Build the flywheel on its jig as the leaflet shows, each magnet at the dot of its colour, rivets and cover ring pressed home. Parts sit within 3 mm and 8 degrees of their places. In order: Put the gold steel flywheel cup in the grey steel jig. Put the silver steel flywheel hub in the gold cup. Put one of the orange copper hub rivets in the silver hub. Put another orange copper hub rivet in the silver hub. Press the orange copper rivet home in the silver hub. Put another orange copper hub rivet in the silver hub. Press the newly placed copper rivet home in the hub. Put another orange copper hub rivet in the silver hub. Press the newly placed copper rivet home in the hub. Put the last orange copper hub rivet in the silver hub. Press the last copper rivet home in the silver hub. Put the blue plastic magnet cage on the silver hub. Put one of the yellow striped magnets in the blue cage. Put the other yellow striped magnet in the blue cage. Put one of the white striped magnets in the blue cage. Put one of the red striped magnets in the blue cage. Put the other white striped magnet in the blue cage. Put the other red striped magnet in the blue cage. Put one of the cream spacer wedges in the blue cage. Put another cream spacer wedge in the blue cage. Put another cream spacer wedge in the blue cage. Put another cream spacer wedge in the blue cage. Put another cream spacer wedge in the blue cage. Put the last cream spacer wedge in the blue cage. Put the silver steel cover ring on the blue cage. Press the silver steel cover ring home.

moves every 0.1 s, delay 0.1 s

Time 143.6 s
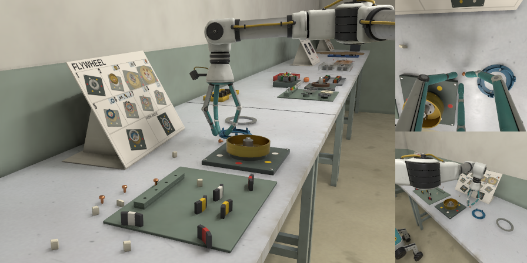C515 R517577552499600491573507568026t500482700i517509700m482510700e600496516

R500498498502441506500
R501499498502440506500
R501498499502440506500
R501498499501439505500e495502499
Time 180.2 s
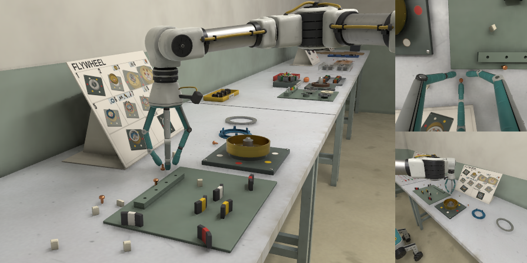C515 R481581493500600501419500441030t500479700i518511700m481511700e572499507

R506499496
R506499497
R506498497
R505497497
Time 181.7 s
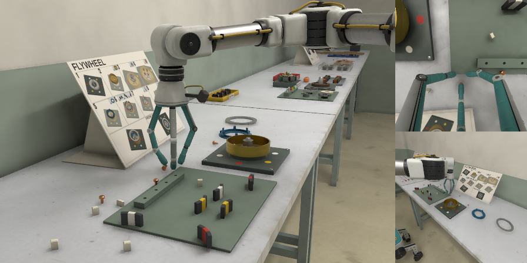C515 R484580491500600501419500441030t500479700i518511700m481511700e575499508

R504500498
R504500498e502498501
R504499498
R504499497
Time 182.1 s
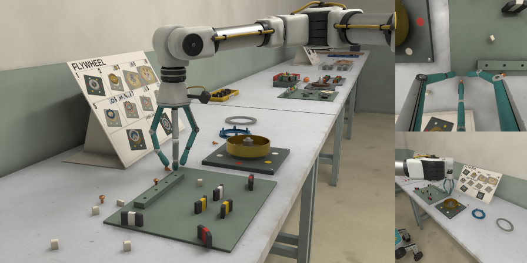C515 R486581491500600501419500441030t500479700i518511700m481511700e576499509

R504499497
R504500497
hold
hold
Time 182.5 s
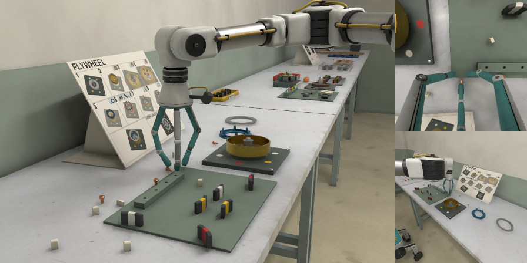C515 R487581490500600501419500441030t500479700i518511700m481511700e577498509

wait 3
R500497499
R498496500
R495496501
R493497502
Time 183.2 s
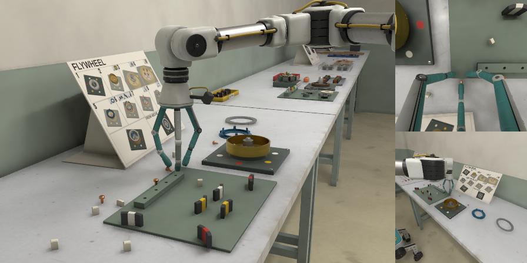C515 R487581490500600501419500441030t500479700i518511700m481511700e577498509

R491498503
R491499503500500500500
R493501503
R496503501
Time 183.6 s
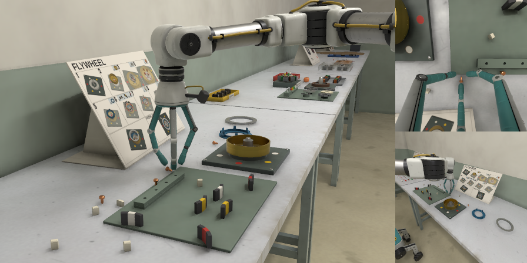C515 R484580491500600500419500441030t500479700i518511700m481511700e575498508

R497505500
R498505499
hold
R500501499
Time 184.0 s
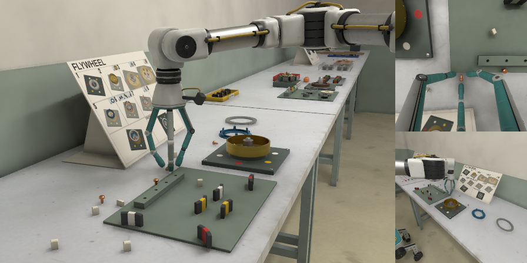C515 R483582492500600500419500441030t500479700i518511700m481511700e573499508

hold
hold
Ri500501500
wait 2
R502500499
R503500498
R504500498t500499500
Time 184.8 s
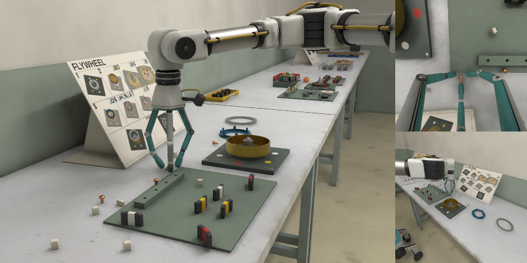C515 R483582492500600500419500441030t500479699i519510699m481511700e573500507

R505500498
R505500497
R505500497
R505500496
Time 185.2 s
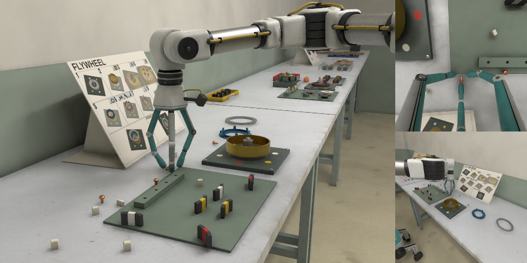C515 R484582492500600500419500441030t500479699i517511699m481511700e574500508

R505500497i502499501
hold
Ri503499501
hold
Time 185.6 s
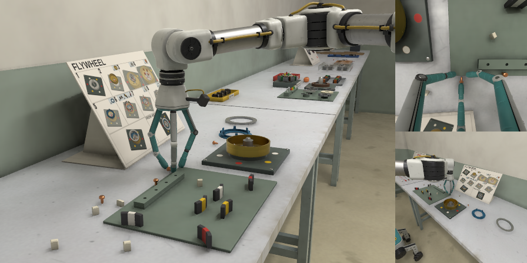C515 R485582491500600500419500441030t500479699i517511699m481511700e575500508

hold
Ri504500501
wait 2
R502500498
hold
R503500497
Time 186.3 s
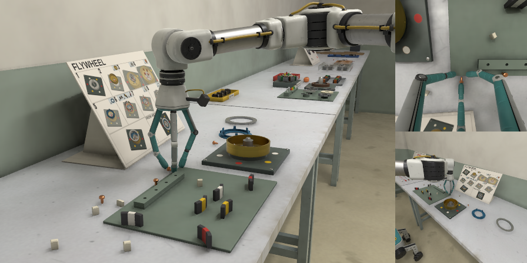C515 R485582491500600500419500441030t500478699i518510699m481511700e575500509

R503500497i504500502
R503500497
R503500497i504501502
hold
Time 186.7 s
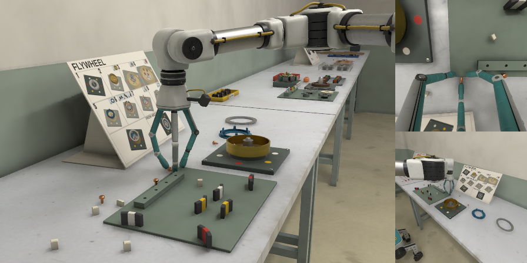C515 R485582491500600500419500441030t500478699i518510700m481511700e576500509

Ri505501501
hold
hold
Ri505501501
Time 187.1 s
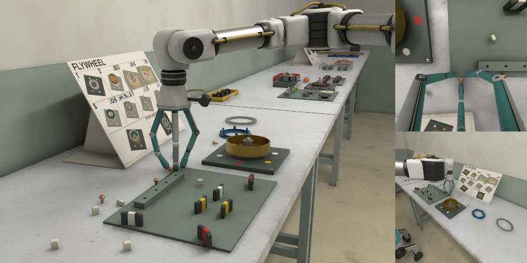C515 R486582490500600500419500441031t500478699i518510699m481511700e576500509

Ri505502501m500500499
hold
hold
hold
hold
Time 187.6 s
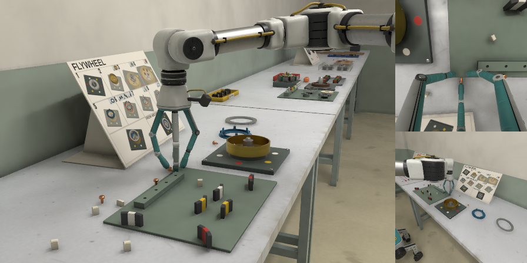C515 R486582490500600500419500441031t500478699i519510699m481511699e576500509

hold
R502499499
R502498498i503502501
R502497498
R502497498i502501501
R502497498i500500501m501499501
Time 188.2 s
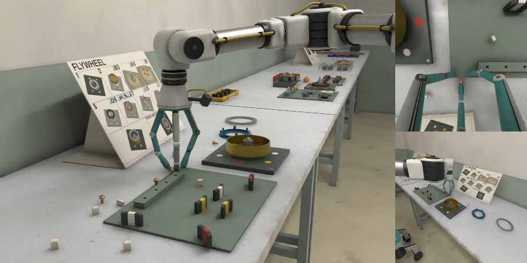C515 R486582490500600500419500441033t500478699i521512700m481511699e576500509

R503496498i497499500
Ri497499499
R502497498
Ri499499499m502499499
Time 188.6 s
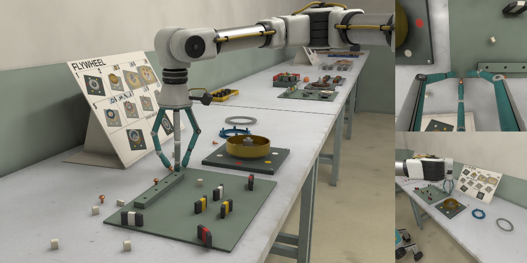C515 R487581490500600500419500441032t500478699i520511700m480511700e577499509

hold
Rm502499499
hold
hold
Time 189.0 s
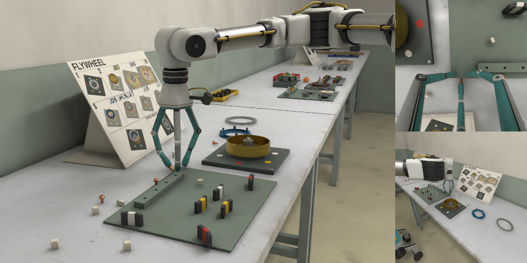C515 R487581490500600500419500441031t500478699i519511699m481510699e577499509

hold
R502498498
hold
R503497497m502500500
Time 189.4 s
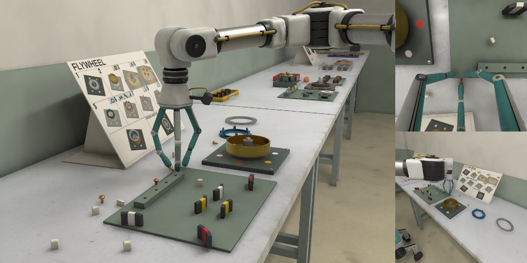C515 R487581490500600500419500441031t500478699i519511699m481510699e577499509

hold
R503498497
R503498497
hold
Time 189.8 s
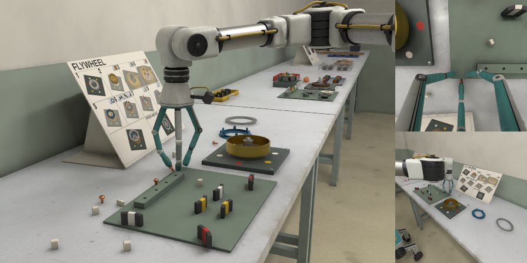C515 R487581490500600500419500441031t500478699i519511699m481512700e577499509

Rm503498499
hold
Rm504498499
Rm504498499
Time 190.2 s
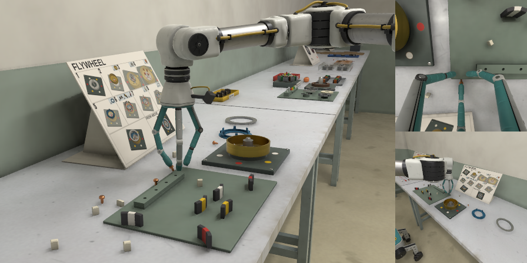C515 R488580489500600501419500441032t500478699i519511699m480512700e578499510

hold
Rm504497499
hold
hold
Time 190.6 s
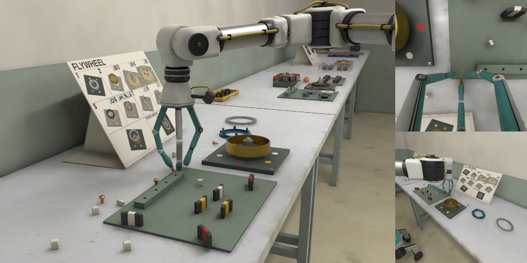C515 R488580489500600501419500441031t500478699i519511699m480511700e578499510

Rm505497499
hold
R502499498
R503499498
R503498498
R503499498m506497499
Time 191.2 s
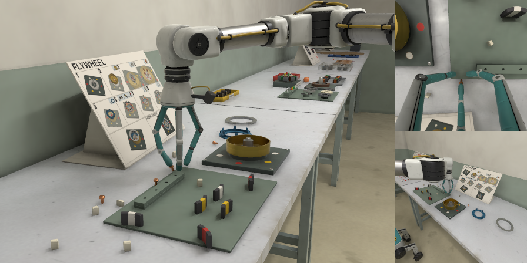C515 R488580489500600501419500441032t500478699i519511699m480511700e578499510

R503499498m506496499
hold
hold
Rm502499500
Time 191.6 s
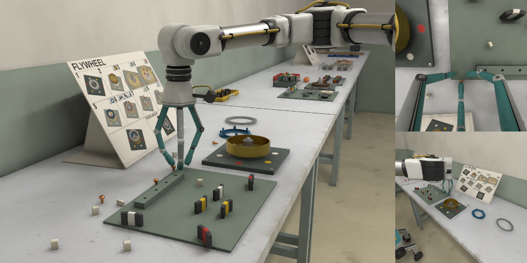C515 R489580489500600501419500441028t500478699i519511699m484509699e578499510

R501500499m501500500
Rm500500501
Rm499501501
Rm498501501
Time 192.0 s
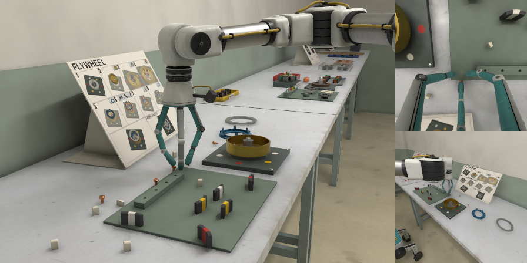C515 R489580489500600501419500441028t500478699i519511699m485508698e579499510

Rm497502501
Rm497502501
Rm496502501
hold
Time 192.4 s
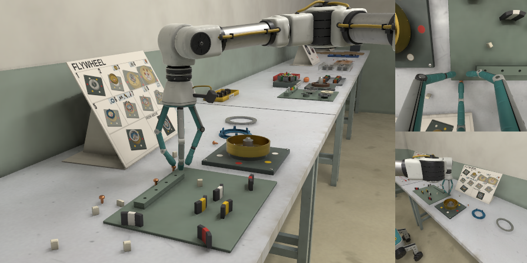C515 R489580489500600500419500441028t500478699i519511699m484509699e579499510

Rm496502501
hold
Rm497502502
R500499499
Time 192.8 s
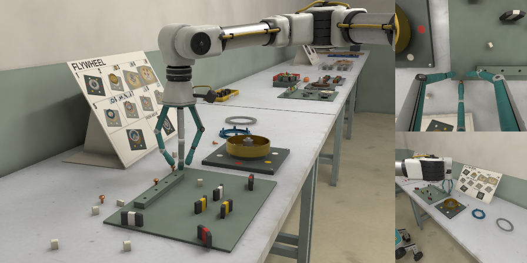C515 R489580489500600500419500441030t500478699i519511699m482511699e579499510

hold
hold
hold
Rm501500500
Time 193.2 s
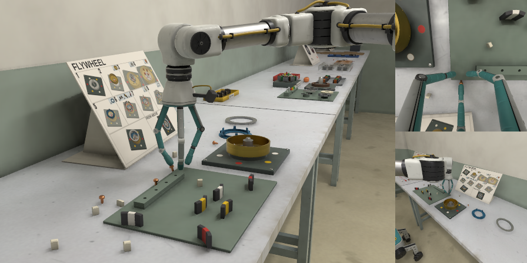C515 R489579489500600501419500441032t500478699i519511699m479512700e579499510

Rm502499500
hold
Rm503499499
Rm503499499
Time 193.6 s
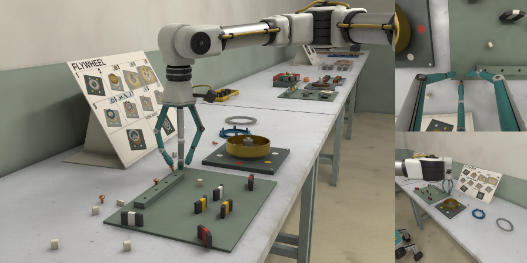C515 R489580489500600501419500441032t500478699i519511699m479512700e579499510

hold
Rm501499500
Rm500500501
hold
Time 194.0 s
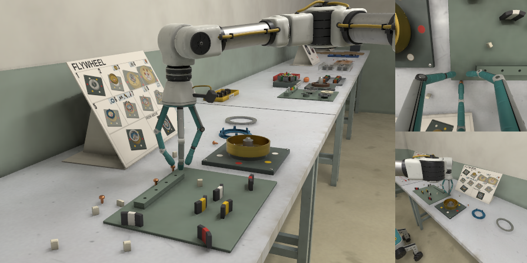C515 R489580489500600500419500441030t500478699i519511699m483510699e578499510

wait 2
R501499499m498501501
R502499499
hold
Rm498502501
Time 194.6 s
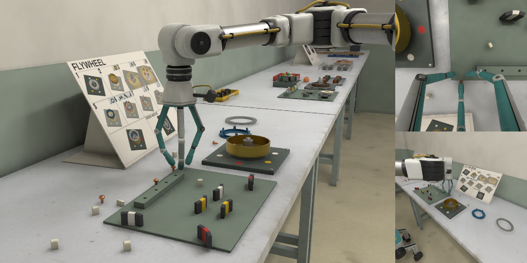C515 R489580489500600500419500441030t500478699i519511699m483510699e579499510

R501499499m498501501
hold
Rm497501500
hold
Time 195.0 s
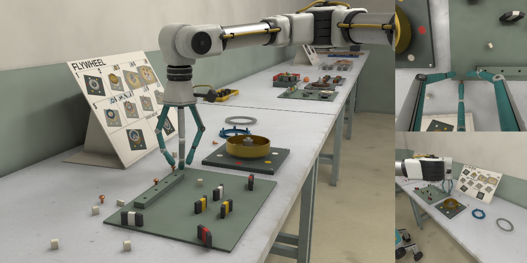C515 R489579489500600500419500441030t500478699i519511699m482511700e579499510

hold
hold
hold
R501499498m500499500
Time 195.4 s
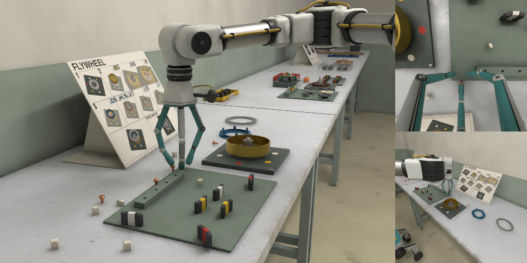C515 R489580489500600500419500441032t500478699i519511699m480512699e579499510

hold
Rm501499500
hold
Rm501499500
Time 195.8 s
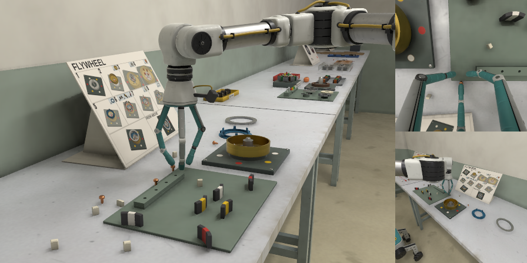C515 R489580489500600500419500441031t500478699i519511699m481511699e579499510

Rm501499501
hold
hold
hold
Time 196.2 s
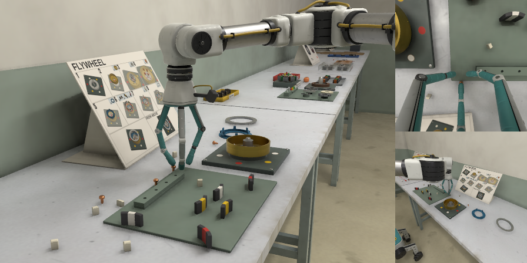C515 R489579489500600500419500441030t500478699i519511699m482510700e579499510

Rm499500500
R501499499
hold
R501498499
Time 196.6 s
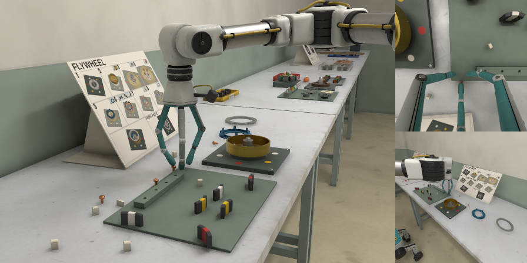C515 R490579489500600500419500441030t500478699i519511699m482510700e579499510

Rm498501500
R500497498
R500496498
R500495499m501500500
